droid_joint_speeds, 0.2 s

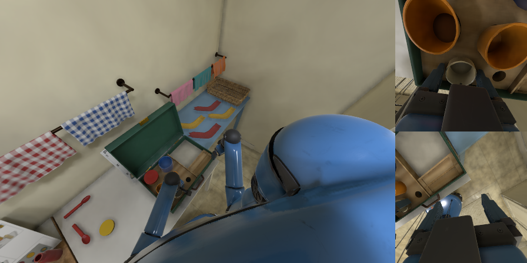R joints 28 -6 128 5 -112 -26, 398 -353 217, 17 0 -99, 0 -100 0, 94. L joints -43 2 90 -1 -92 67, 371 -38 55, 0 0 -100, 40 -92 0, 78. Torso joints 785. Base. Head -29 51. Camera 133 -37 925, 53 -31 -79, -49 -87 1

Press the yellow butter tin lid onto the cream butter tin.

[0.00, 0.00, 0.00, 0.00, 0.00, 0.00, 0.00, -0.04, -0.03, 0.17, -0.05, -0.11, 0.04, 0.17, 0.000, 0.000, 0.000, 0.00, 0.00, 0.00]
